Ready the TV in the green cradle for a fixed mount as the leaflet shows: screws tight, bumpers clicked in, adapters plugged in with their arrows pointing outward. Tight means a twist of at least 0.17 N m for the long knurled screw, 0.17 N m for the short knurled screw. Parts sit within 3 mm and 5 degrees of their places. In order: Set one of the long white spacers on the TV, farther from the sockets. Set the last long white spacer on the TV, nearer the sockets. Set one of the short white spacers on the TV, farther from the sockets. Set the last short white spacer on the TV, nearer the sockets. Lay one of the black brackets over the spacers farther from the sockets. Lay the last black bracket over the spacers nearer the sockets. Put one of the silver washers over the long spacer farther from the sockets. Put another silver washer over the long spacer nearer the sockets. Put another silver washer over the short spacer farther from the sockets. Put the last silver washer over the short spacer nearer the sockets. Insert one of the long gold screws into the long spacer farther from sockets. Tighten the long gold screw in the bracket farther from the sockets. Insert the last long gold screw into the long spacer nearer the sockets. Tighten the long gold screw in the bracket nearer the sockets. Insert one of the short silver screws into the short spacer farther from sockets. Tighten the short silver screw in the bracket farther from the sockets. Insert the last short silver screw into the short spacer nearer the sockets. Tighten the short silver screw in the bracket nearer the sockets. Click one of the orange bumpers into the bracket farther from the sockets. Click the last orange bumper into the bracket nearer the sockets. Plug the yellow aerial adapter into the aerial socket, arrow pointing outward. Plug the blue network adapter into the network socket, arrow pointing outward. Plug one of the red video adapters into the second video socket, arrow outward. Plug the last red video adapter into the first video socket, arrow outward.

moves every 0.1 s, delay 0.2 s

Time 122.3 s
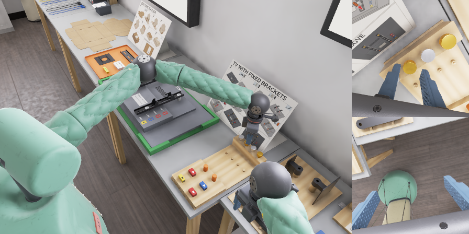C544 R554682334500600500554500416110e566657213 L585730454500600500470500405034e465661497

L498499501
L497499502
hold
hold
hold
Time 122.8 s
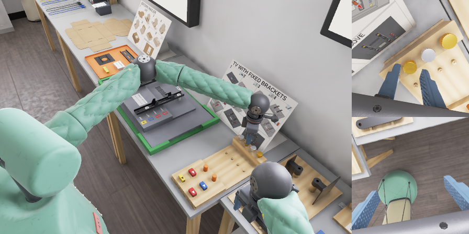C544 R554682334500600500554500416110e567657213 L584730454500600500470500405034e465661497

L499506500
L499513500
L498515501
L498512501
L499506500
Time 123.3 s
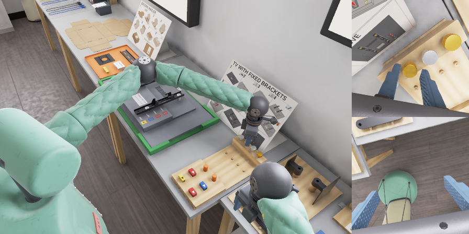C544 R554682334500600500554500416110e567657213 L584735454500600500470500405034e465664497

hold
hold
L498498500500500500480
hold
hold
hold
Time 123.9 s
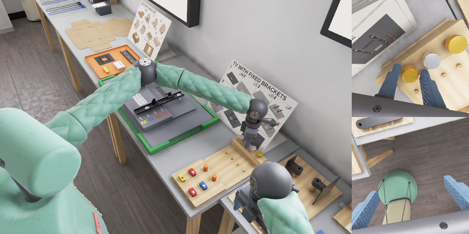C544 R554682334500600500554500416110e566657212 L584737454500600500470500405034e466665497

hold
hold
L499487500e505496496
L499474500e504489496
L499459501e503483496
L497452502e503482496
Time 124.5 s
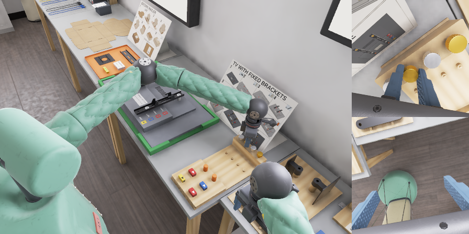C544 R554682334500600500554500416110e566657213 L584736454500600500470500405023e465664497

L492449508500498500500e496482500
L486456515500496500500e490485504
L480467524500490500500e484488508
L474481530500485500500
L468492536500482500500
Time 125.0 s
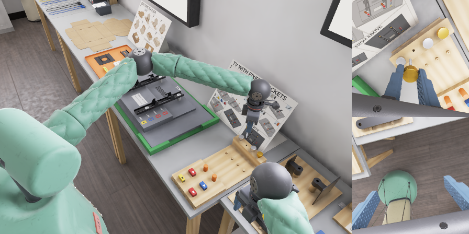C544 R554682334500600500554500416110e567657213 L582712458500600500473500404023e461652499

L466497539500482500500e469504517
L465499540500482500500e470501515
L465498540500482500500e469502514
L465498540500482500500e469504513
L465499541499482500500e469505512
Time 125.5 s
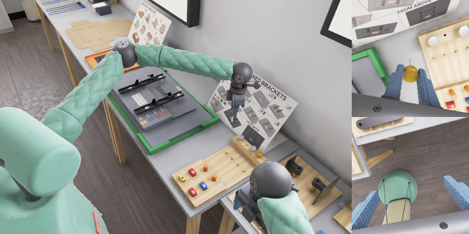C544 R554682334500600500554500416110e566657212 L564708480500600500508500400023e438650510

L464499542499482500500e469504511
L465499540500483501500
L465498541501482501500
L465499540500482500500
L464498541500482500500e471504506
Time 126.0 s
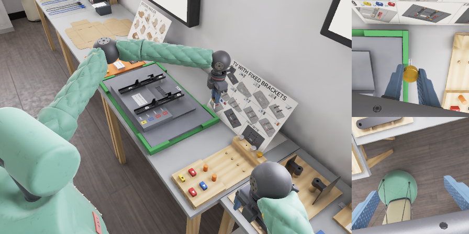C544 R554682334500600500554500416110e566657212 L546708502500600500541500409023e417651517

L464498541500482500500e472504505
L465498540500482500500e474504504
L466499540500482500500e476505503
L466499540501483500500e477504502
L465499541501482500500
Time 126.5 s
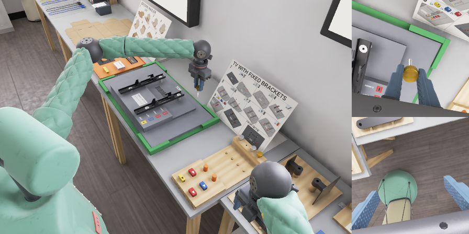C544 R554682334500600500554500416110e566657212 L529708523500600499567499426023e401653520

L465498540500482500500
L465498540500482500500
L466498540500482500500e483503500
L466498539500482501500e487502500
L466498539501483501500e488504500
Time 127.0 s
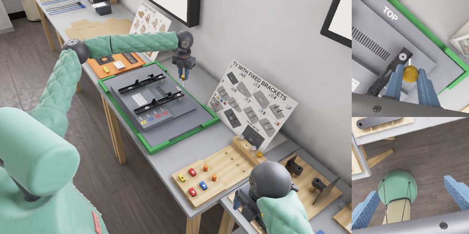C544 R554682334500600500554500416110e566657212 L510708545500600500588499453023e385656521

L465499540501482500500e489504500
L466498539500482500500e489504499
L467497539500483500500e492503499
L467498538501483500500e495502500
L470498534501484500500e497502500
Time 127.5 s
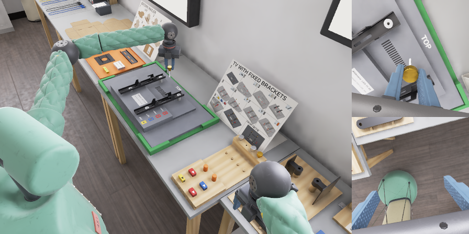C544 R554682334500600500554500416110e566657212 L492708568500600499599500485023e374657521

L479502522501489500500
L489506511501494500500
L496505504
hold
hold
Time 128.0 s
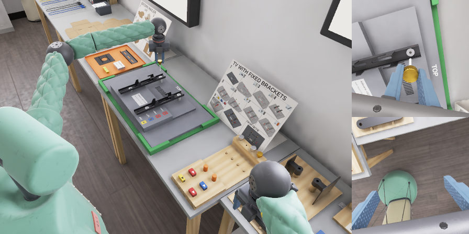C544 R554682334500600500554500416110e566657212 L479710584500600500600500509023e369659520

hold
hold
hold
L500497497
L501496496
hold
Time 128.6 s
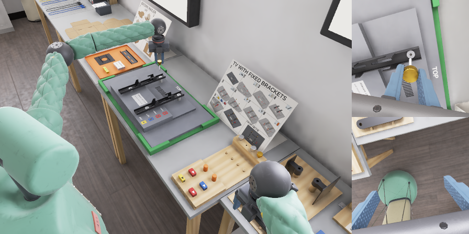C544 R554682334500600500554500416110e566657212 L479711584500600500600500509023e369659520

hold
hold
L500507499
L500516499
L500521499
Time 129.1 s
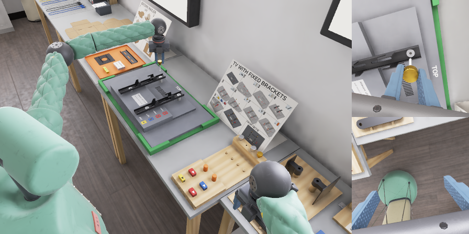C544 R554682334500600500554500416110e566657212 L479710584500600500600500509023e369659520

L500520499
L500514499
L499508499
L499505498500500500500
L500504498
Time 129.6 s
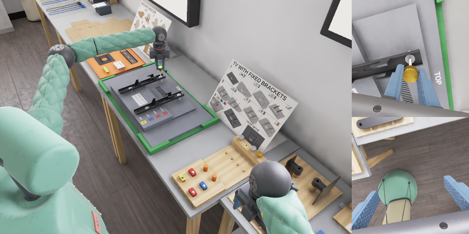C544 R554682334500600500554500416110e566657212 L479721584500600500600500509023e369662520

L500501499
hold
hold
hold
L500507498e509499501
L500515498
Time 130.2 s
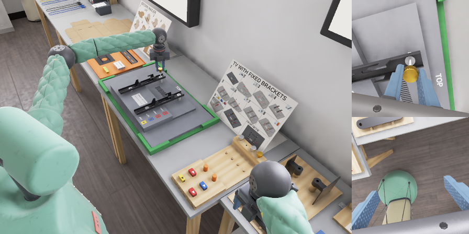C544 R554682334500600500554500416110e566657212 L479723584500600500600500509023e369663520

L500515498
L500512499
L500507499
L500504498
L500501498
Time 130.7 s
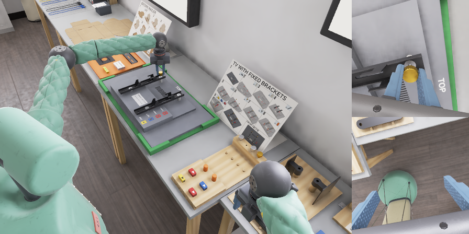C544 R554682334500600500554500416110e566657212 L479730584500600500600500509023e369664521

hold
hold
L500500498500522500500
L500500498500545500500e508500501
L500500498500554500500
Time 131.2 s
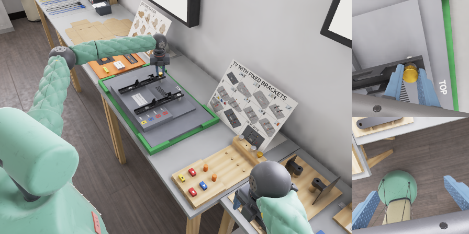C544 R554682334500600500554500416110e566657212 L479731584500600500600500496023e369665521

L500500498500556500500
L500500498500555500500
L500500498500555500500e508500501
L500500498500554500500
L500500499500554500500
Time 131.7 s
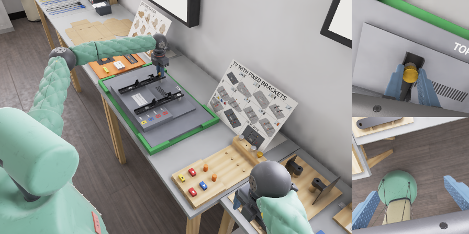C544 R554682334500600500554500416110e566658212 L479731584500600500549500413023e369665521

L500499499500556500500e507503501
L500499499500555500500
L500499499500555500500e508501501
L500499499500555500500
L500499499500554500500e508501501
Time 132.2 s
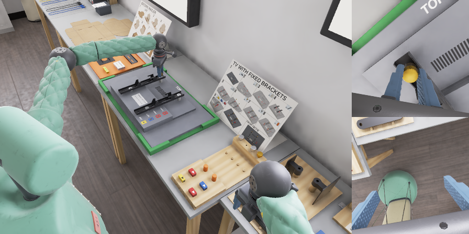C544 R554682334500600500554500416110e566657212 L479731584500600500460500408023e369666521

L500499499500555500500
L500499499500554500500
L500499499500554500500e508501501
L500499499500555500500
L500499499500555500500e508500501
